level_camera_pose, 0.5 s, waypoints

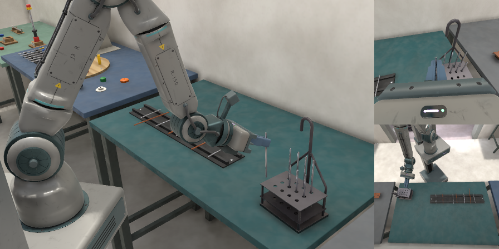R 157 532 901, 82 46 35, 43 -8 -90, 3. Base. Camera 1522, -3 46 89, 100 7 0
R539633475582546535543492410003 B500500500

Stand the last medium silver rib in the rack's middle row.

R544634471584543532536500407000
